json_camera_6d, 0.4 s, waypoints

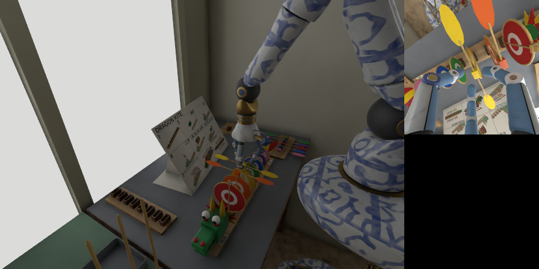R 149 91 737, 6 89 45, -100 4 4, 37, tips 0 -25 147, 27 16 146, -21 12 146. Base. Camera 592, -4 -89 -46
{"arm": {"position": [0.149, 0.091, 0.737], "rotation": [-0.018, 0.447, -0.894, -0.998, 0.045, 0.043], "gripper": 0.037, "thumb": [0.000, -0.025, 0.147], "index": [0.027, 0.016, 0.146], "middle": [-0.021, 0.012, 0.146]}, "base": [0.000, 0.000, 0.000]}

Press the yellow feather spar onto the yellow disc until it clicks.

{"arm": {"position": [0.143, 0.080, 0.723], "rotation": [-0.010, 0.468, -0.884, -0.999, 0.027, 0.026], "gripper": 0.025, "thumb": [0.000, -0.016, 0.147], "index": [0.022, 0.013, 0.146], "middle": [-0.015, 0.009, 0.146]}, "base": [0.000, 0.000, 0.000]}
